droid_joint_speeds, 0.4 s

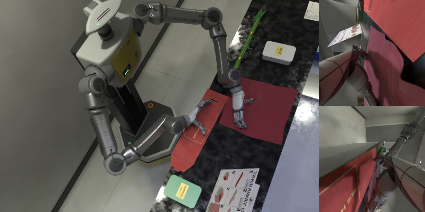R joints 35 50 -62 122 27 -30 -32, 588 -55 20, 75 22 -62, -23 97 6, 104, tips 6 -39 115, 37 139 114, 7 143 112, -12 143 108. L joints 63 43 -88 86 11 -15 15, 768 64 -4, 71 2 -71, -9 99 -6, 104, tips 6 40 114, 25 -142 111, 7 -143 112, -11 -143 108. Torso joints 903. Base. Camera 846 -624 1451, -34 33 -88, 88 45 -17

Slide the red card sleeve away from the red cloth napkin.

[-0.21, -0.13, 0.23, -0.01, -0.30, -0.27, 0.24, 0.00, 0.000, -0.002, 0.000, -0.019, 0.004, -0.003, 0.000, 0.000, 0.000, 0.000, 0.000, 0.000, 0.00, 0.00, 0.00, 0.00, 0.00, 0.00, 0.00, 0.00, 0.000, 0.000, 0.000, 0.000, 0.000, 0.000, 0.000, 0.000, 0.000, 0.000, 0.000, 0.000, 0.001, 0.000, 0.000, 0.000]
